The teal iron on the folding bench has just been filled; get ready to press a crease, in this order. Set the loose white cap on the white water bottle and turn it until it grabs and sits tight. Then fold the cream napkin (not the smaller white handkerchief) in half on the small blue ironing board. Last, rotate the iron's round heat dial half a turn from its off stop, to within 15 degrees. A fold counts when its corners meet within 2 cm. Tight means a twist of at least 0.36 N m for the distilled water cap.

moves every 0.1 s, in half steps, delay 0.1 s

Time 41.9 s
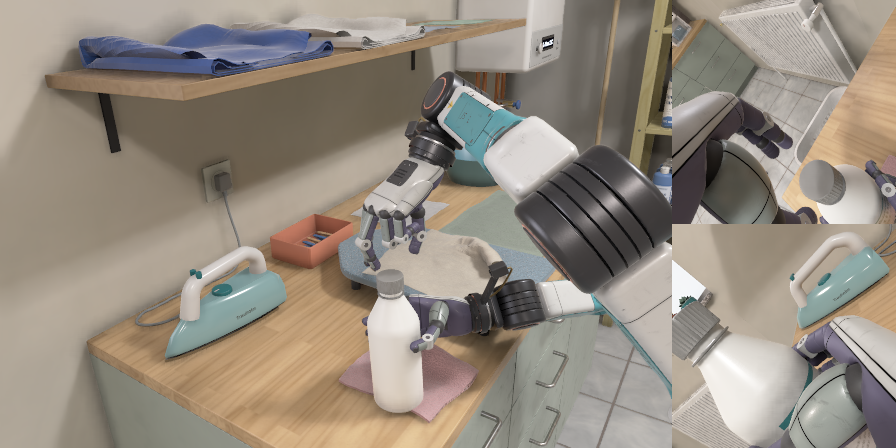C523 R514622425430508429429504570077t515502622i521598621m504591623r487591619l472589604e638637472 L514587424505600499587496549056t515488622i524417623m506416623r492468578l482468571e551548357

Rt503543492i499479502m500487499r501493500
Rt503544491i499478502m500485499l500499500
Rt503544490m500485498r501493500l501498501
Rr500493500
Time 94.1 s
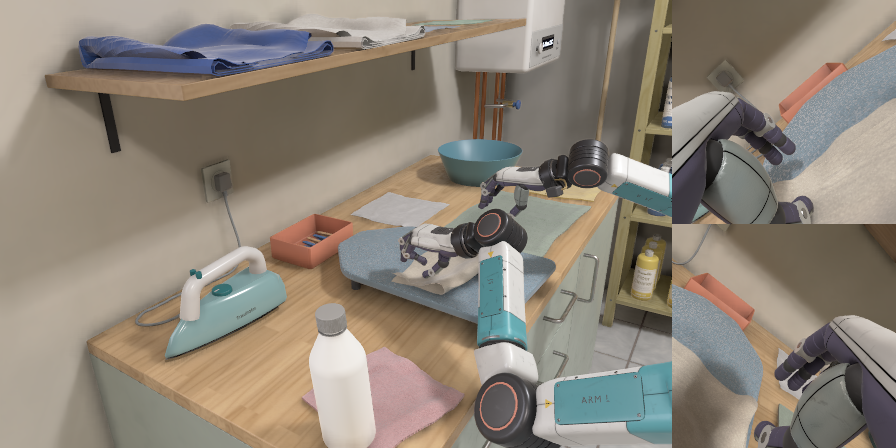C523 R579614528468591528431458559040t515520622i521575623m504575623r487575619l472577607e687609484 L533632500465588531566547442039t515479622i524425623m507425623r491468579l482468570e556641398

L502498486
L500496492
L499484496
L501470496
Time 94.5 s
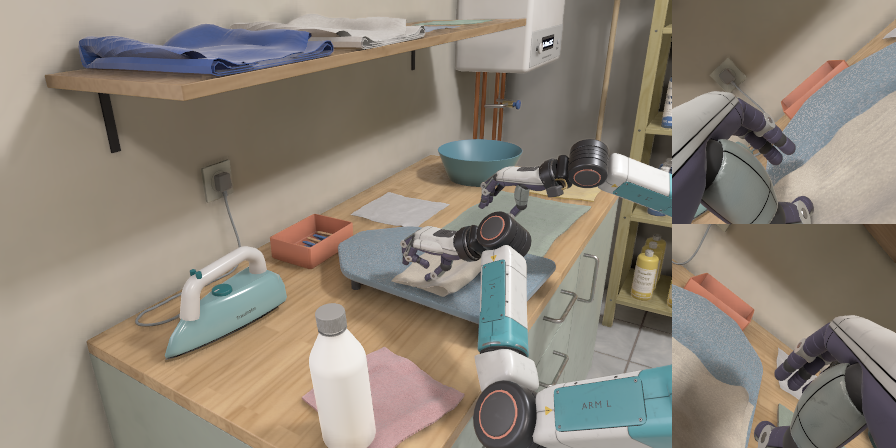C523 R579614528468591528431458559040t515520622i521575623m504575623r487575619l472577607e687609485 L534631498465588531566547442040t515480622i524425623m507425623r491468579l482468570e555641397

L508460494
L517458486
L532458470
L546460458
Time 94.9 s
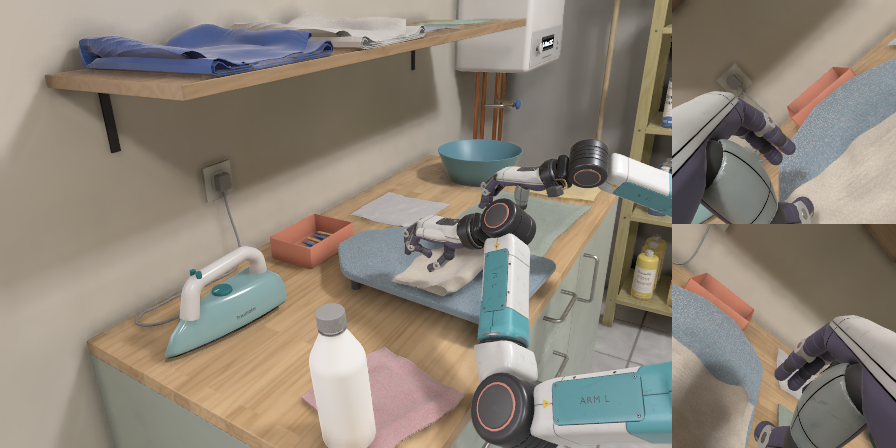C523 R579614528468591528431458559040t515520622i521575623m504575623r487575619l472577607e687609485 L536623495465588531566547442040t515480622i524425623m507425623r491468579l482468570e555639399

L544468459
R501496498 L535476469
L517488484e496496501
R501500502 L507496498
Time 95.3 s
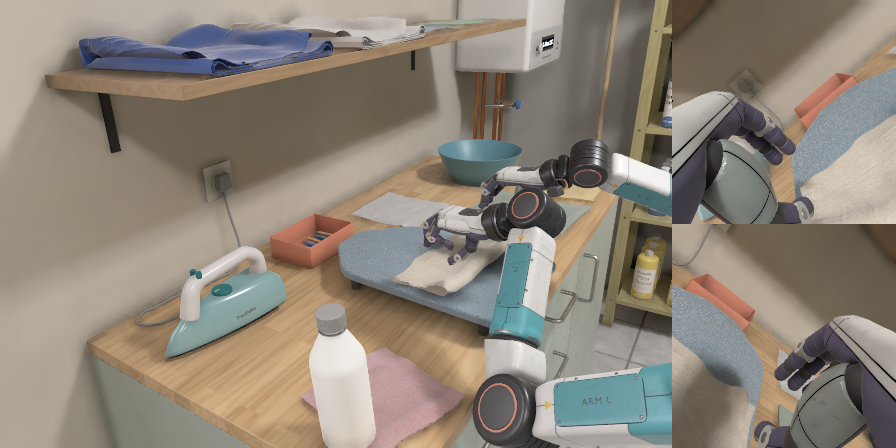C523 R579614527468591528431458559040t515520622i521575623m504575623r487575619l472577607e687609484 L544617488465588531566547442040t515480622i524425623m507425623r491468579l482468570e555639399

hold
hold
hold
hold
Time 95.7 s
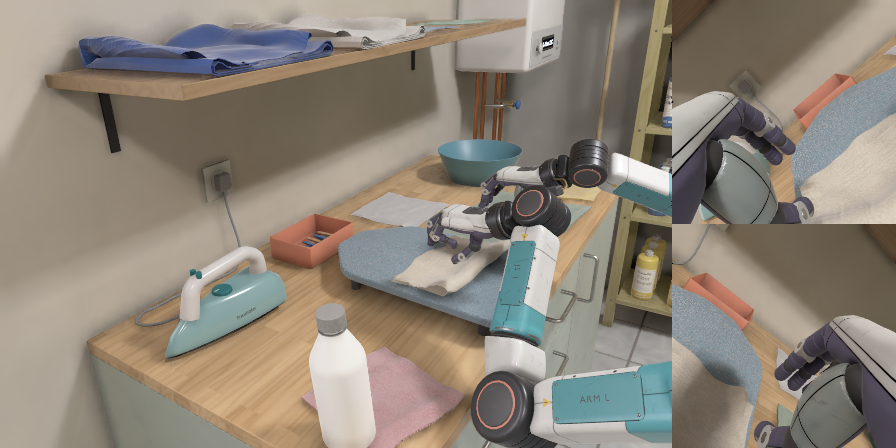C523 R579614528468591528431458559040t515520622i521575623m504575623r487575619l472577607e687609485 L545616488465588531566547442040t515480622i524425623m507425623r491468579l482468570e555639399

L497500495500498500500
L496498493
hold
hold
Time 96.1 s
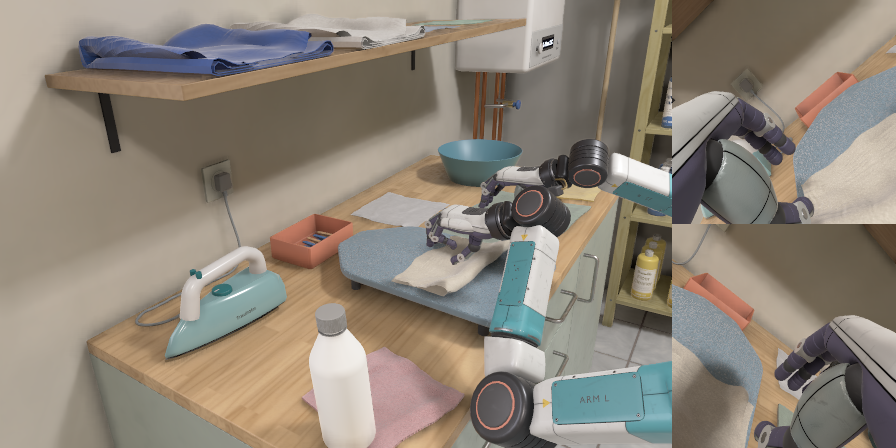C523 R579614528468591528431458559040t515520622i521575623m504575623r487575619l472577607e687609485 L544616487465588531567547442040t515480622i524425623m507425623r491468579l482468570e554639399

hold
R489508503
R477518506501500502500
R464530508503500503500
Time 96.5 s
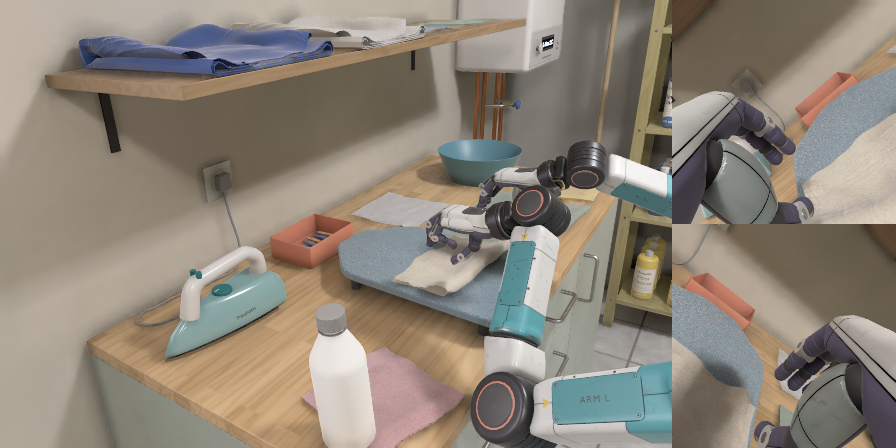C523 R577615528468591528431458559040t515520622i521575623m504575623r487575619l472577607e686609484 L544616487465588531567547442040t515480622i524425623m507425623r491468579l482468570e554639399

R455536509503500503500
R451538510503500503500
R453538511503500503500
R462538509503500503500 L500500500
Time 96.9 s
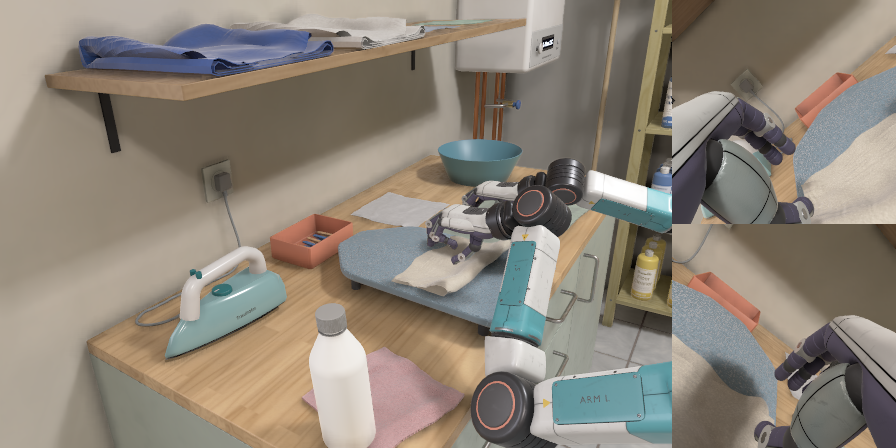C523 R566625531466589530433455558040t515520622i521575623m504575623r487575619l472577607e677613482 L545616487465588531567547442040t515480622i524425623m507425623r491468579l482468570e554639399

R473532506 L500500500
R486524504501500502500
R496518501e494518492
R502512499e499516496
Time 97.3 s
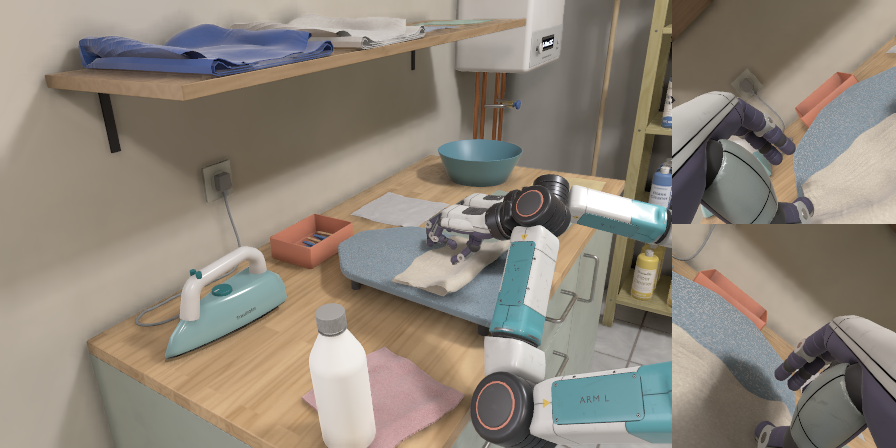C523 R562630532465588531433453558040t515520622i521575623m504575623r487575619l472577607e673615480 L544616487465588531567547442040t515480622i524425623m507425623r491468579l482468570e554639399

R504506499
R510500501
R515498500
R513498500
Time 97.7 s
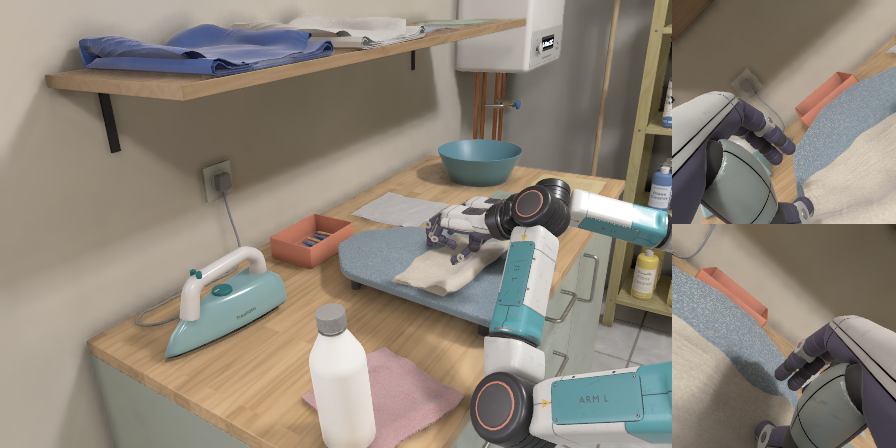C523 R564632532465588531433453558039t515520622i521575623m504575623r487575619l472577607e675618480 L544616487465588531567547442040t515480622i524425623m507425623r491468579l482468570e554639399

R509496499
R504484499
R502470499
R506462494
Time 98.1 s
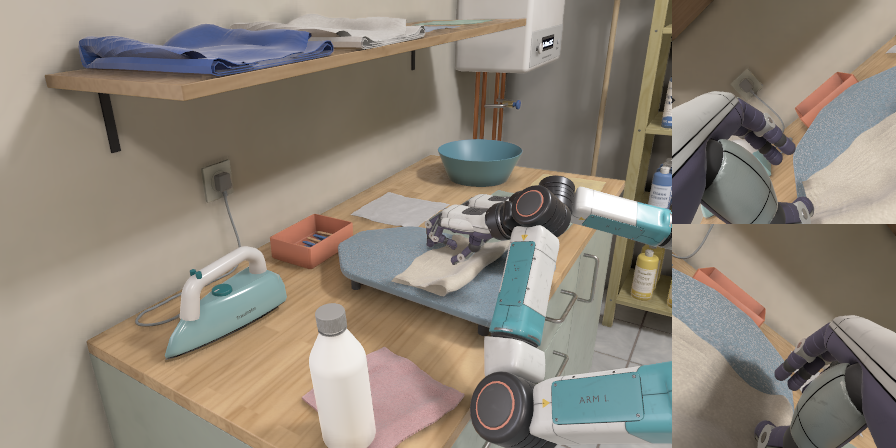C523 R565629532464588531433453558039t515520622i521575623m504575623r487575619l472577607e676617481 L545616487465588531567547442040t515480622i524425623m507425623r491468579l482468570e554639399

R515458484
R535458469
R546460458
R543468461
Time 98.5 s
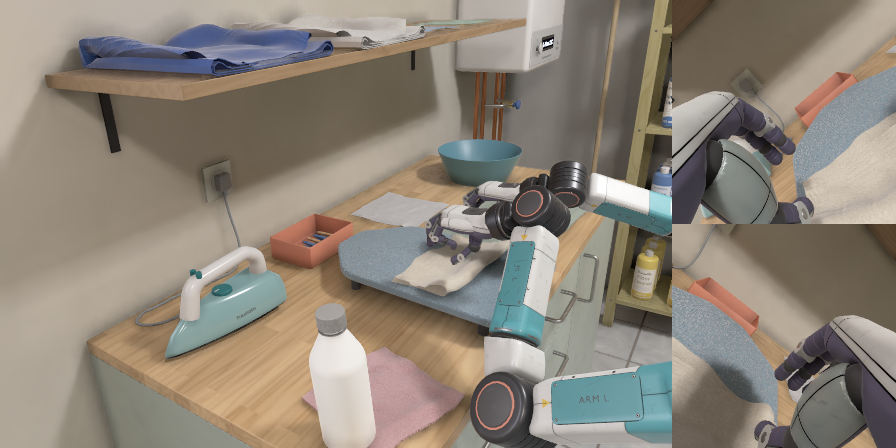C523 R570621527464588531433453558040t515520622i521575623m504575623r487575619l472577607e680614482 L545616487465588531567547442040t515480622i524425623m507425623r491468579l482468570e554639399

R532476470
R518488483
hold
R501498498
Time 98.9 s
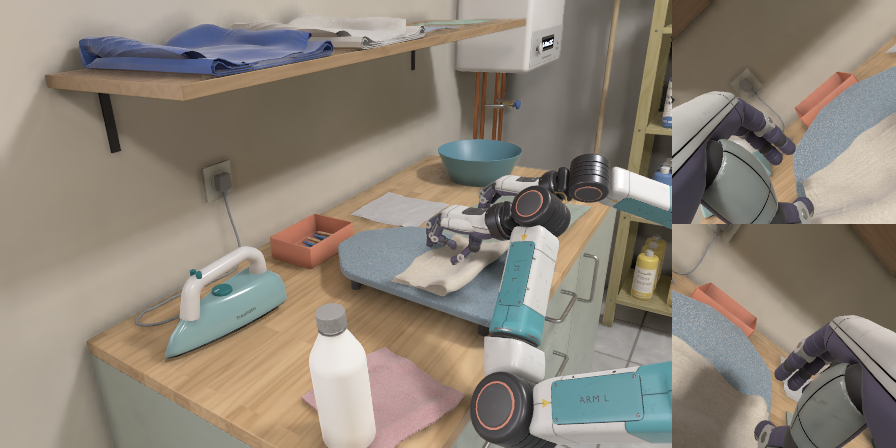C523 R576617522464588531433453558040t515520622i521575623m504575623r487575619l472577607e687613483 L544617487465588531567547442040t515480622i524425623m507425623r491468579l482468570e554639399

L500498500
hold
L500498500
hold
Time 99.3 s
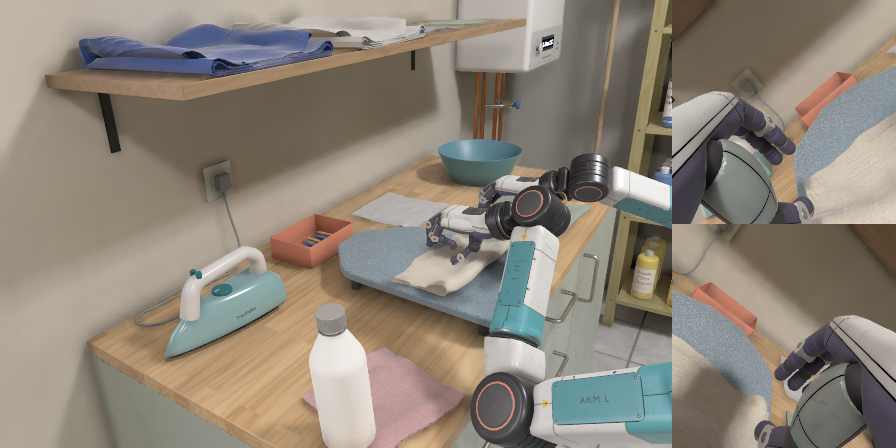C523 R576617522464588531433453558040t515520622i521575623m504575623r487575619l472577607e687613483 L544616487465588531567547442040t515480622i524425623m507425623r491468579l482468570e554639399

R500498500
hold
R499498498
hold
hold
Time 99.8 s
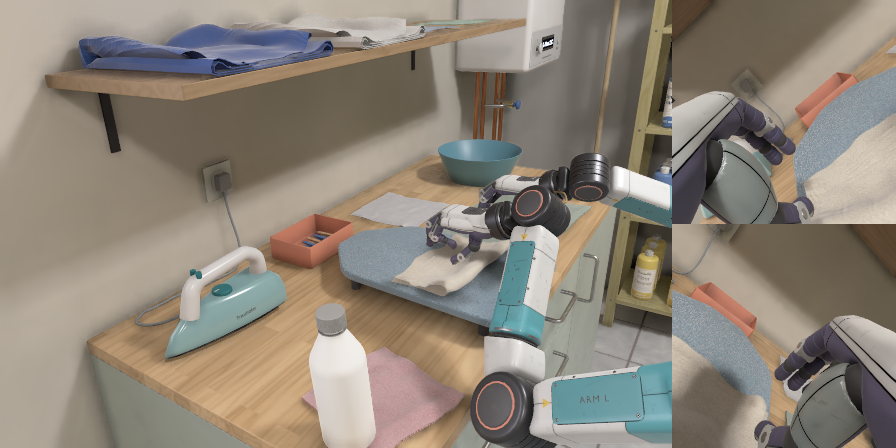C523 R576616522464588531433453558040t515520622i521575623m504575623r487575619l472577607e687613483 L544616487465588531567547442040t515480622i524425623m507425623r491468579l482468570e554639399

Lt500515500i497492500m497509501r501505490l501503494
Li497481499m497514498
Li498481498m499517494r501504491
Li500482497m501517493
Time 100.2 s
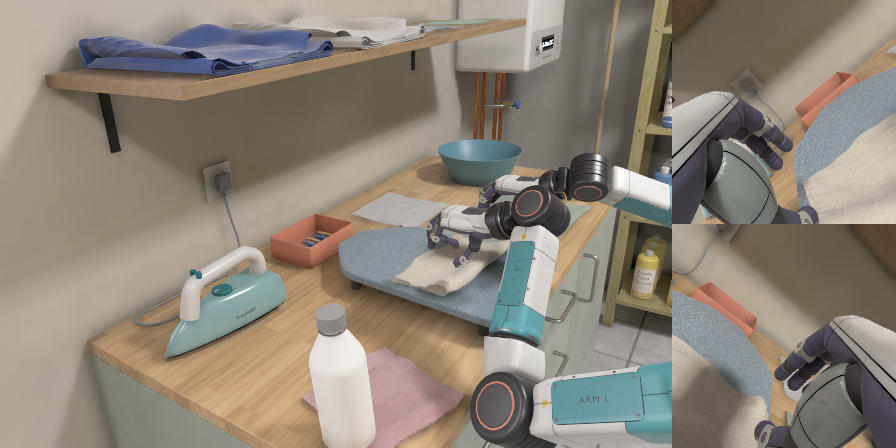C523 R576616522464588531433453558040t515520622i521575623m504575623r487575619l472577607e687613483 L544616487465588531567547442054t515492622i521412623m504435622r492473572l483471564e554639399

Li500485496m501516492r500501497
Lm500515490
Li500495498m500514489
Lm500513488
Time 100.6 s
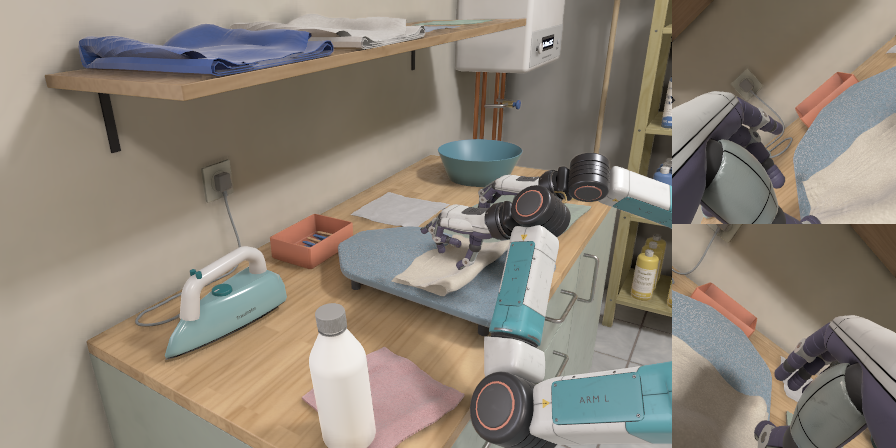C523 R576616522464588531433453558040t515520622i521575623m504575623r487575619l472577607e687613483 L544616487465588531567547442055t515495622i521395619m505454613r492474570l483471563e554639399

Lm500512487
Lm501511486
Lm501507489
Lm500504491
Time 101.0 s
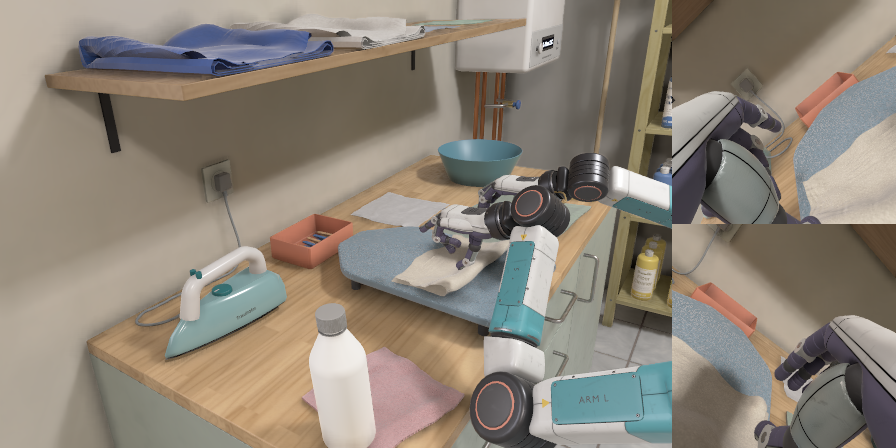C523 R576617522465588531433453558040t515520622i521575623m504575623r487575619l472577607e687613484 L544616487465588531567547442048t515495622i521394618m505470597r492474570l483471563e554639399

Lm500501493
L500500500m500500494
R501498498 L492500498502498501500m500500494
R509496497 L480500496502496499500m500499494
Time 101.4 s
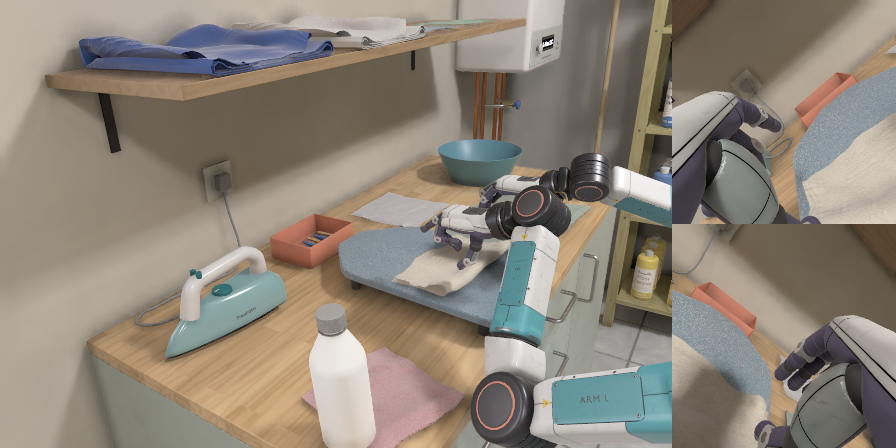C523 R576616522465588531433453558040t515520622i521575623m504575623r487575619l472577607e687613483 L545616487465588531567547442046t515495622i521394618m505473586r492474570l483471563e555639399

R523496494499500502500 L462500495507490498500m500499494
R536498492501498504500 L442502492509484497500m500499494
R547496491501496504500 L421502490514478494500m500499494
R557494490499496504500 L407502490517474493500e485498481
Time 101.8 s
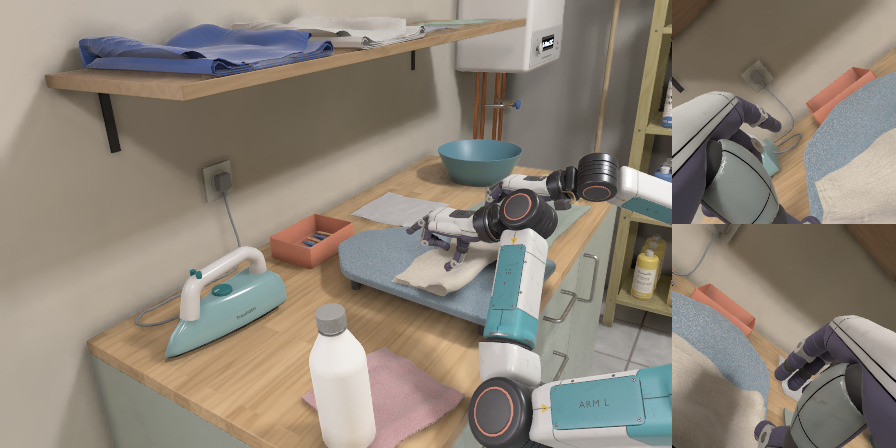C523 R580616521463588531434452557040t515520622i521575623m504575623r487575619l472577607e692614483 L536617486464588532572548450047t515495622i521394618m505472578r492474570l483471563e553640397

R560494489498496506500e565510493 L399504488517472493500e483494482
R560494487500494506500e566510489 L397504487517472493500
R560494489500494506500 L399508488516476495500
R560494489500496506500 L405510490514480496500
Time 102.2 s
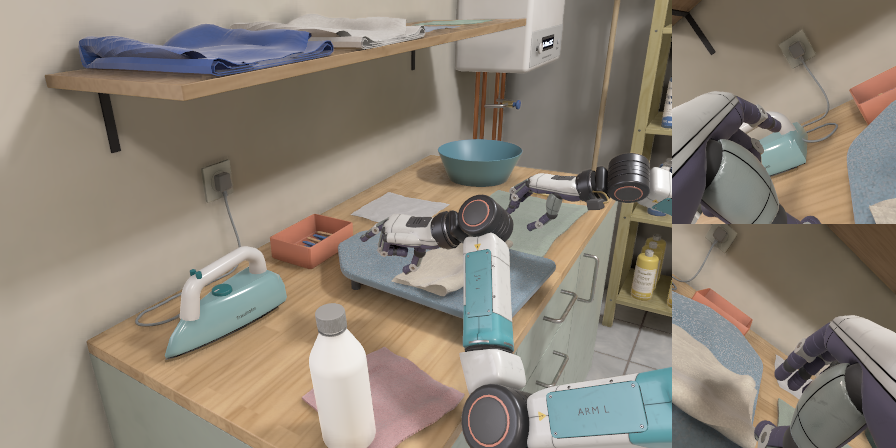C523 R593615519458586529434449555040t515520622i521575623m504575623r487575619l472577607e706616482 L514618484462586535583548472047t515495622i521394618m505472574r492474570l483471563e550639393

R560494489498496506500 L413516492509484497500
R560494489498496506500 L418520496507490498500
R555494490501496504500 L421526497
R549496490499496504500 L426528496
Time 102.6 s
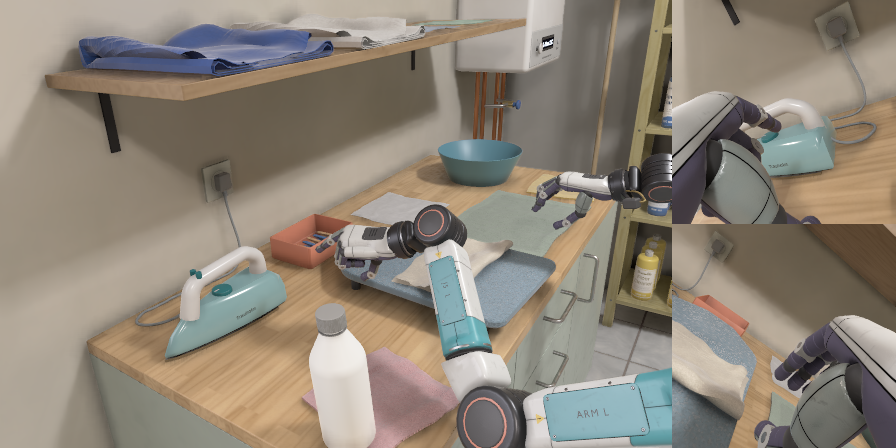C523 R608613516453584528435445553040t515520622i521575623m504575623r487575619l472577607e725614477 L492622483461584537587547486047t515495622i521394618m505472574r492474570l483471563e547637391

R538496493499496504500 L428530497
R526498496 L429530499
R516498496 L434526498
L442524499e486482498
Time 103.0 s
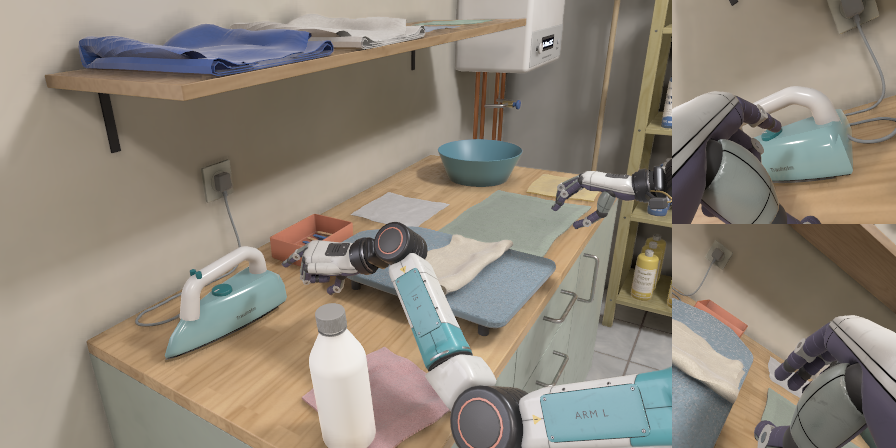C523 R615613515450583527435444551040t515520622i521575623m504575623r487575619l472577607e732612474 L475629482461584537587547486047t515495622i521394618m505472574r492474570l483471563e545634390

L454518499
L470510497
R501498498 L484504497
L494502500
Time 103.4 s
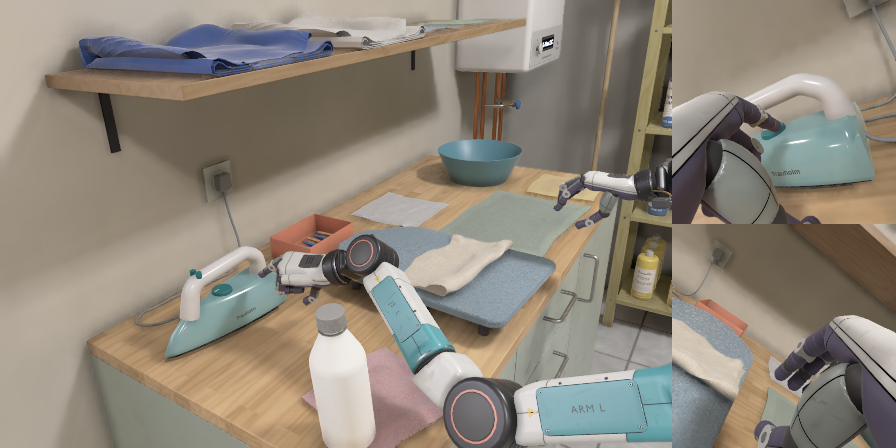C523 R615613514450583526434444551040t515520622i521575623m504575623r487575619l472577607e732612474 L466633481461584537587547486047t515495622i521394618m505472574r492474570l483471563e543631390

L499500502
hold
L502498501
L495500503
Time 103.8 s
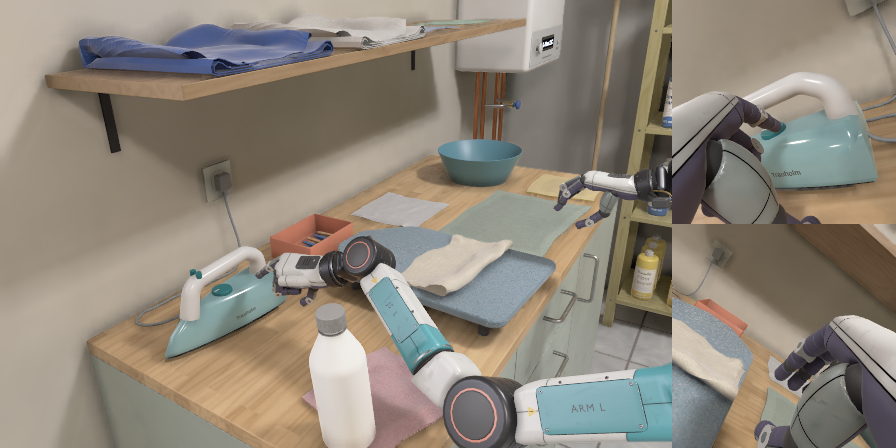C523 R615613515451583527435444551040t515520622i521575623m504575623r487575619l472577607e732612474 L466633482461584537587547486047t515495622i521394618m505472574r492474570l483471563e543631390

L480502504
L463504505
L450506507
L445504508
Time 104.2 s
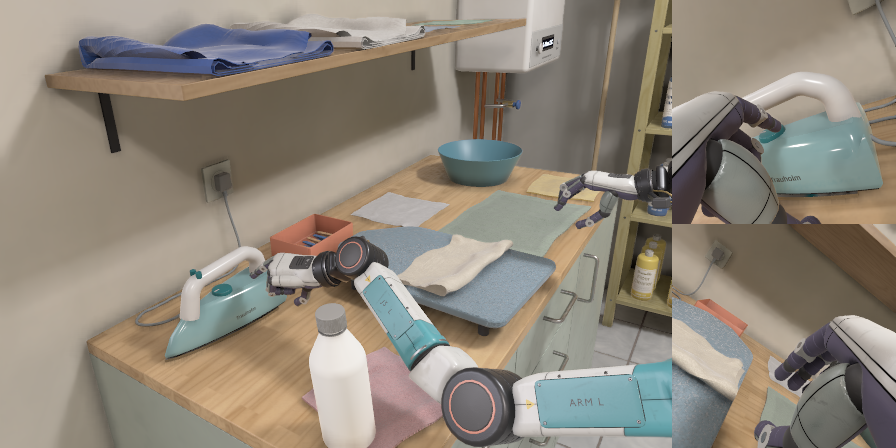C523 R615613515451583527435444551040t515520622i521575623m504575623r487575619l472577607e732612474 L461634483461584537587547486047t515495622i521394618m505472574r492474570l483471563e542628393

L449504509
L456506507
L461510505
L474514502
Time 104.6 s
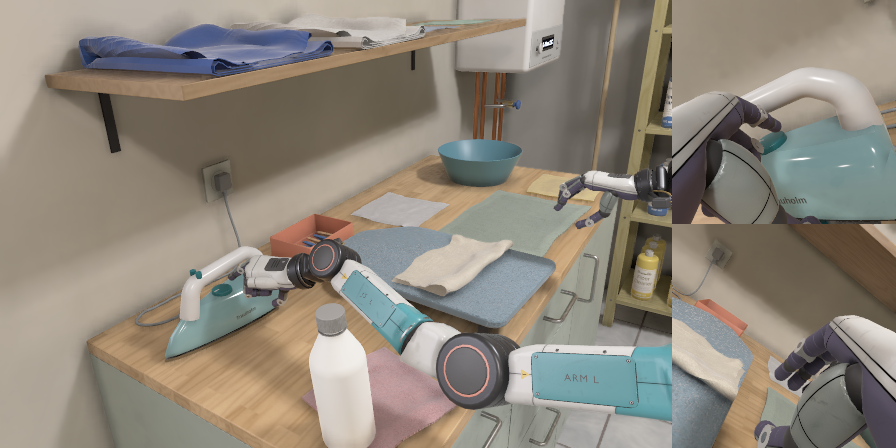C523 R615613515451583527435444551040t515520622i521575623m504575623r487575619l472577607e732612474 L450635485461584537587547486047t515495622i521394618m505472574r492474570l483471563e542618400

L489520501
L499524498i500501501
L503526497i500503501
L503530497i499509504
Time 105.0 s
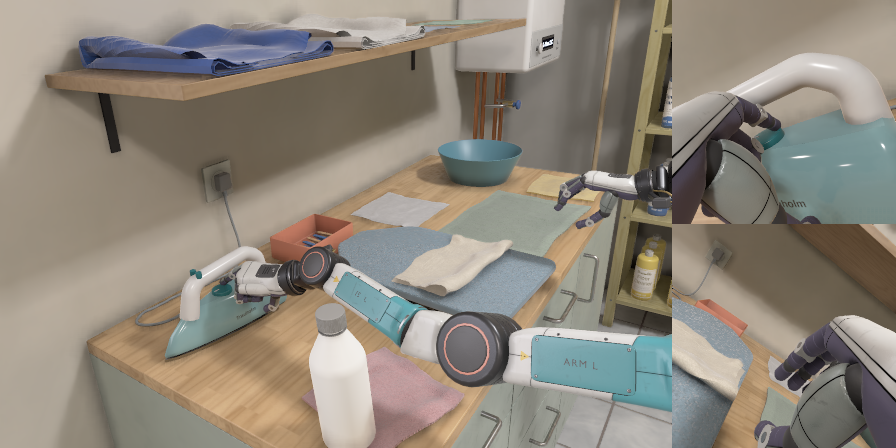C523 R615613514450583527435444551040t515520622i521575623m504575623r487575619l472577607e732612474 L447639486460583538587548486049t515495622i522390616m505472574r492474570l483471563e542615402

L503532497
L501530496i498511505
R498500501 Li497512505
hold
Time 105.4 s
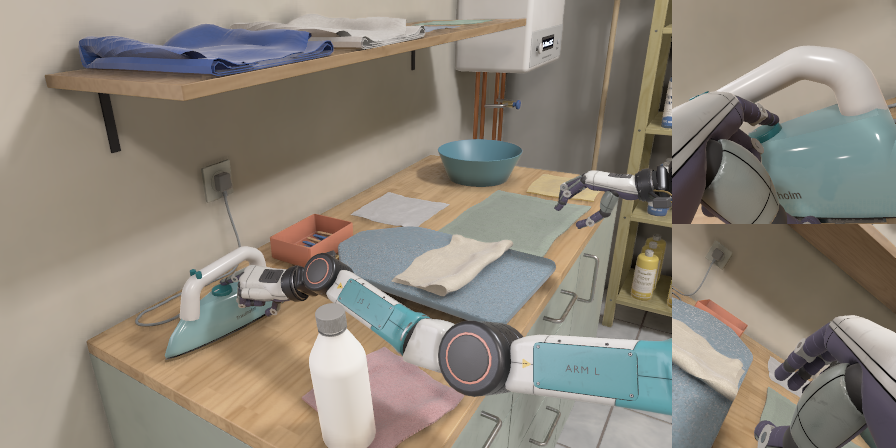C523 R615613514450583527435444551040t515520622i521575623m504575623r487575619l472577607e732612474 L447640486458582539585550487051t515495622i523387615m505472574r492474570l483471563e542617402

hold
R498500501 L501524498
R496500501 L499524496
L501526496
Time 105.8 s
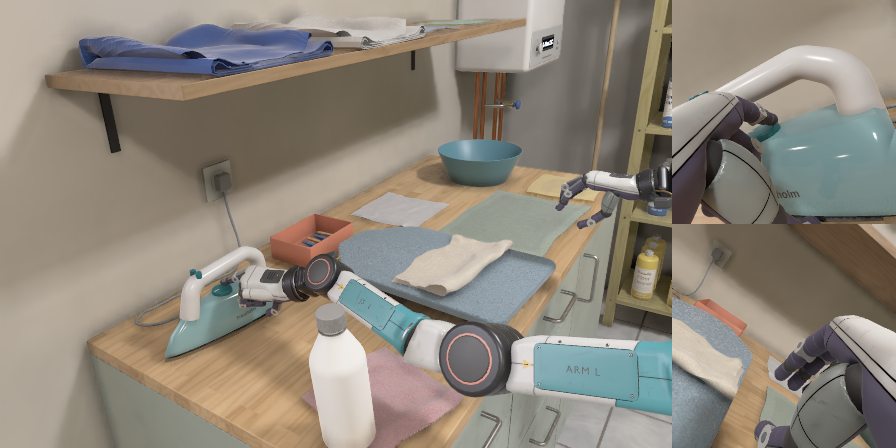C523 R616613514450583527435444551040t515520622i521575623m504575623r487575619l472577607e732612474 L448641486458582539585550487051t515495622i522386614m505472574r492474570l483471563e543617402

L507530498
L511532497
L515530498
L515528498i497516507
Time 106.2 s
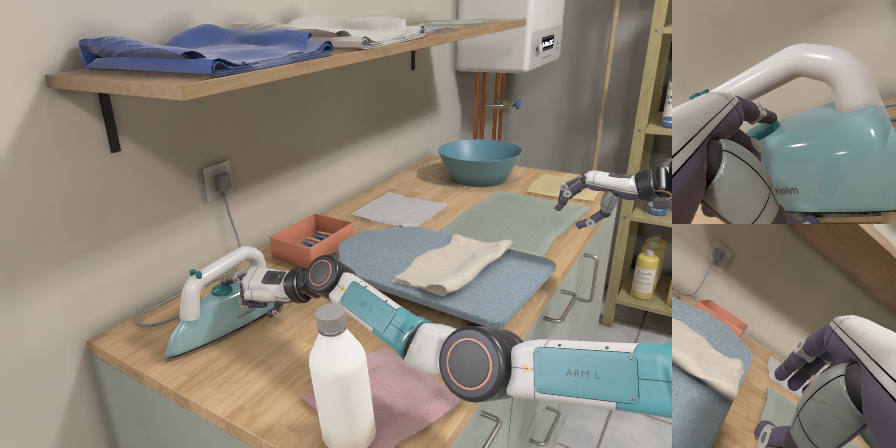C523 R615613514450583527435444551040t515520622i521575623m504575623r487575619l472577607e732613474 L449641486458582539585551487052t515495622i523383613m505472574r492474570l483471563e543620400

L516526496
L516526495
R498500501 L512526489
L509526486
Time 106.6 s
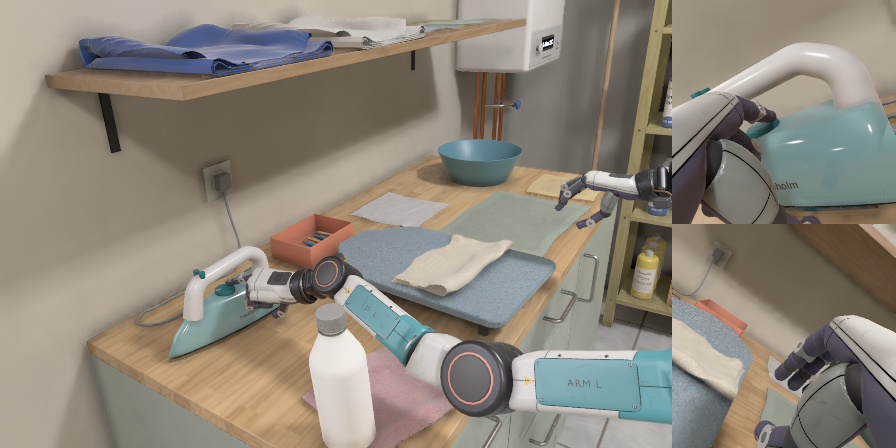C523 R616613514450583527435444551040t515520622i521575623m504575623r487575619l472577607e732612474 L452641485458582539585550487052t515495622i523383613m505472574r492474570l483471563e543624397

L505526485
L501526482
L500524481
R498498499 L499524483
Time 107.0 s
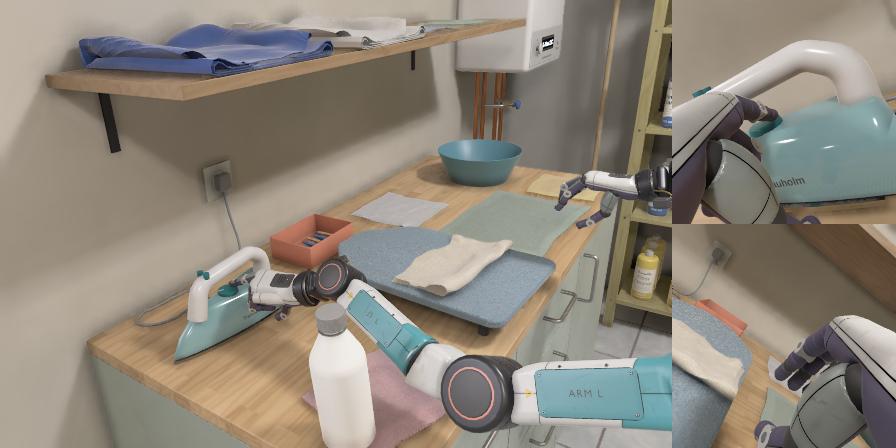C523 R615613515450583527435444551040t515520622i521575623m504575623r487575619l472577607e732613474 L453641483458582539585551486052t515495622i526383613m505472574r492474570l483471563e542626395

hold
L498526493
hold
hold
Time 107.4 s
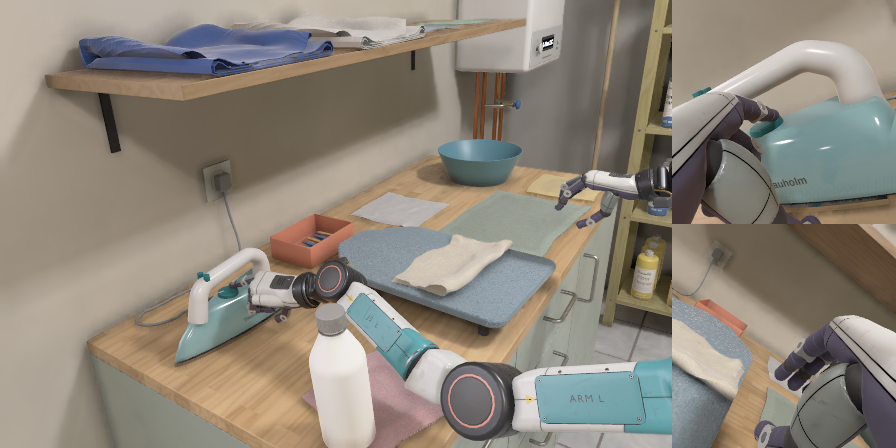C523 R616613514450583527435444551040t515520622i521575623m504575623r487575619l472577607e732612474 L453641482458582539585551486052t515495622i526384613m505472574r492474570l483471563e542627393

L497518497
L496510499
L496500501
L494490505i495513505
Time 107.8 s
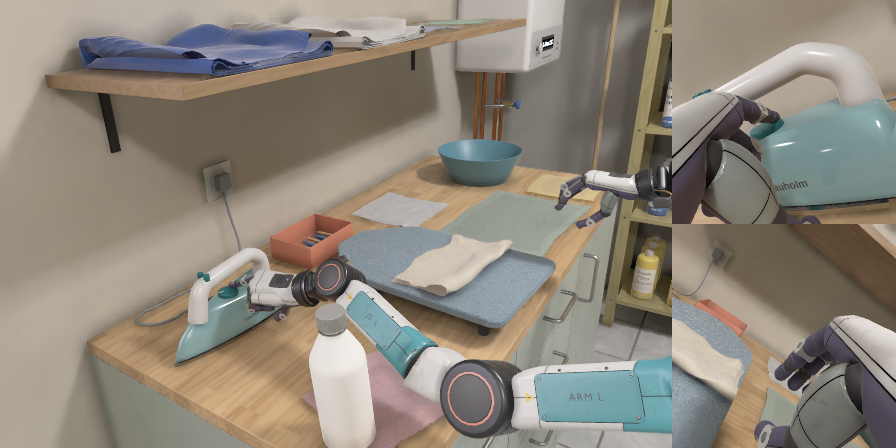C523 R615613514450583527435444551040t515520622i521575623m504575623r487575619l472577607e732612474 L452641482458582539585550486051t515495622i525386615m505472574r492474570l483471563e542626394

L497482503
L500478500i498508503
L505480491i499506502
L508486481
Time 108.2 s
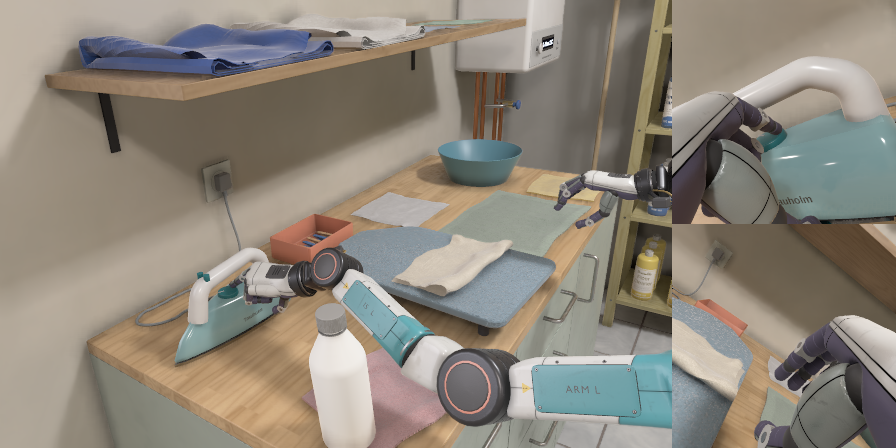C523 R615613515451583527435444551040t515520622i521575623m504575623r487575619l472577607e732612474 L452636482460584538587548486045t515495622i520399620m505472574r492474570l483471563e541624395

L508498480
L507506483e493514477
L505516491
L504520495
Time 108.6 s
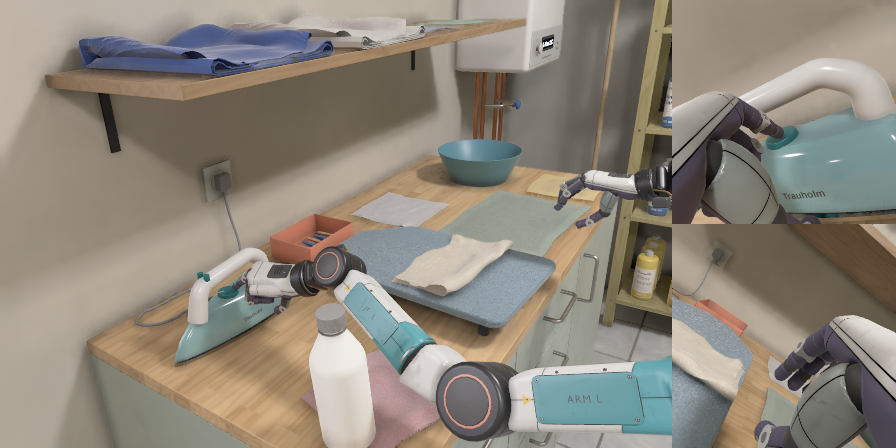C523 R615613515451583526435444551040t515520622i521575623m504575623r487575619l472577607e732613474 L453636479460584537587547486044t515495622i520401620m505472574r492474570l483471563e540627390

L503524497
L503530497
L503532497
L501534498
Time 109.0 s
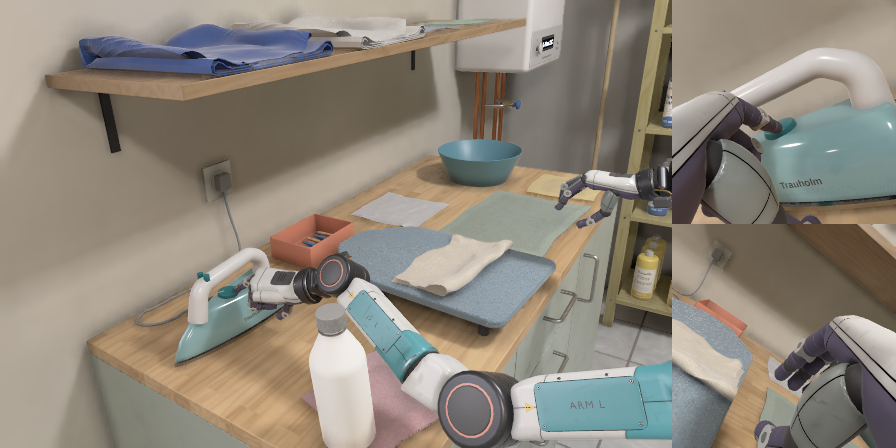C523 R616612514450583527435444551040t515520622i521575623m504575623r487575619l472577607e732612474 L454638478459583539586549486047t515495622i521395618m505472574r492474570l483471563e540629389

hold
hold
R498502501 L494526498
L496524501
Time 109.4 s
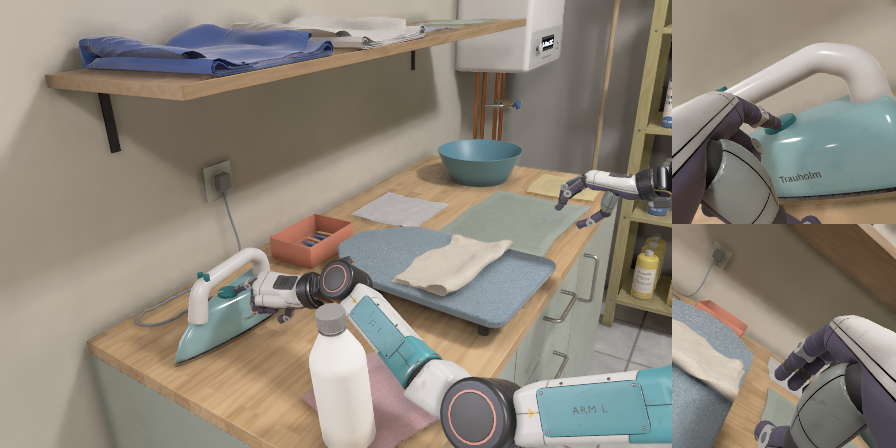C523 R615612514450583527435444551040t515520622i521575623m504575623r487575619l472577607e732613474 L455640478458582539585550487048t515495622i523391617m505472574r492474570l483471563e541630388

R498500501
hold
L494524494
R498500501 L491524489
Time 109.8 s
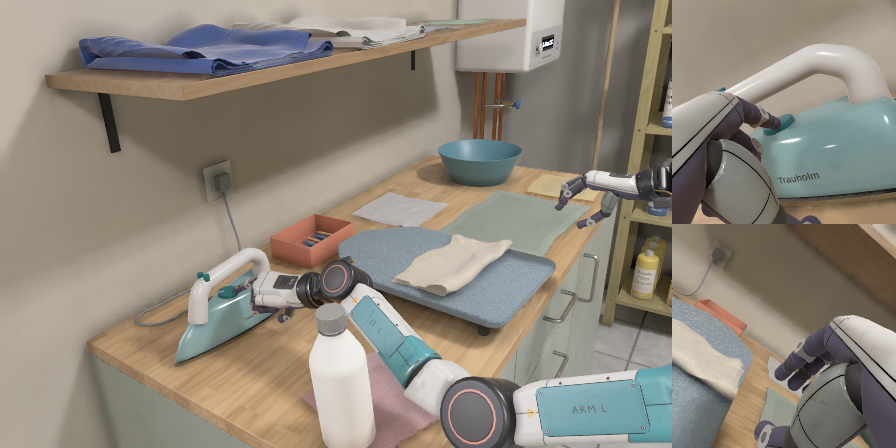C523 R616613514450583527435444551040t515520622i521575623m504575623r487575619l472577607e732613474 L455640478458582539585551487048t515495622i522391617m505472574r492474570l483471563e541630388

R496500501 L486524485
L483524486
L484524491
L487524494
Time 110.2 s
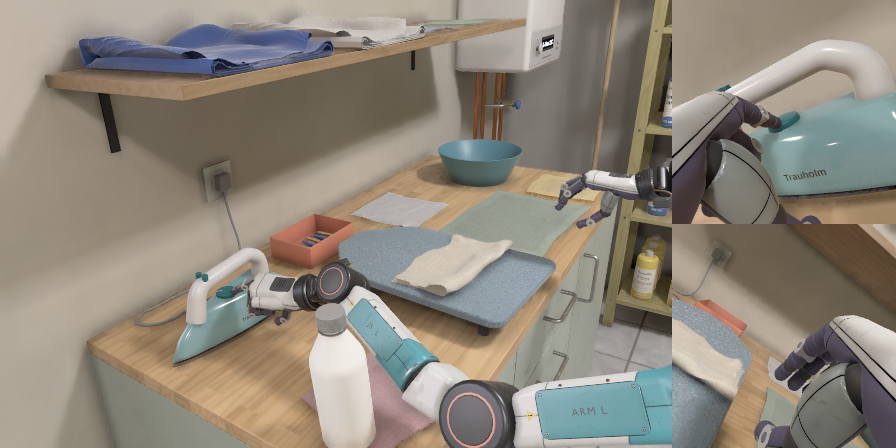C523 R615613514450583527435444551040t515520622i521575623m504575623r487575619l472577607e732613474 L453640476458582539585551486048t515495622i523391617m505472574r492474570l483471563e540630387

L487524494
L487524496
hold
hold
